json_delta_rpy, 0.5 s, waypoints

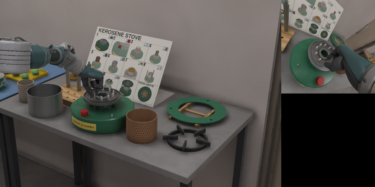R 447 -438 136, 9 -3 -100, 93 -36 10, 0, tips 15 39 124, 16 57 126, 6 44 67, -10 42 59, -21 40 54. Base. Camera -745 -1508 840, 75 53 -40, 58 -81 1

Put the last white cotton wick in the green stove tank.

{"arm": {"position": {"x": 0.0, "y": -0.1, "z": -7.6}, "thumb": {"thumb_x": 0.9, "thumb_y": 6.7, "thumb_z": -2.0}, "index": {"index_x": 0.7, "index_y": -5.6, "index_z": -1.6}, "middle": {"middle_x": -0.1, "middle_y": -0.1, "middle_z": 0.6}, "ring": {"ring_x": -0.1, "ring_y": 0.2, "ring_z": 0.7}, "little": {"little_x": 0.4, "little_y": 0.0, "little_z": -0.1}}}
